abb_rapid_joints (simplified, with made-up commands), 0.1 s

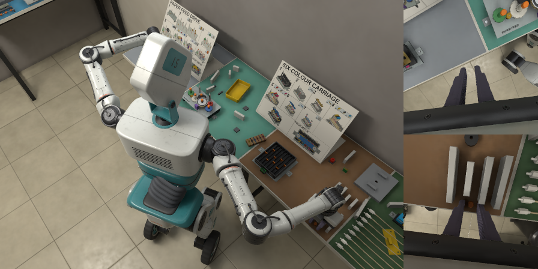R joints 84 142 -94 102 -86 81 -14, 31 -655 819, 1 0 -100, -44 -90 0, 27. L joints 116 49 -107 98 107 -91 2, 470 260 937, 0 0 -100, -69 -72 0, 19. Torso joints 271. Base. Camera -543 -473 2150, 50 27 -82, 40 -92 -6
T_ROB_R: MoveAbsJ [83.6,142.4,-93.7,102.1,-86.4,81.3,-14.3], v10, fine, tool0;
T_ROB_R: g_MoveTo 27.4;
T_ROB_L: MoveAbsJ [116.1,49.1,-107.4,97.6,107.0,-90.7,2.2], v10, fine, tool0;
T_ROB_L: g_MoveTo 18.5;
Set_torso [271.2];
Set_base [0.0,0.0,0.0];

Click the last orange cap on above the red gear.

T_ROB_R: MoveAbsJ [83.9,142.4,-94.6,102.2,-86.8,80.4,-14.3], v40, fine, tool0;
T_ROB_L: MoveAbsJ [116.2,49.0,-107.4,97.6,107.0,-90.8,2.2], v10, fine, tool0;
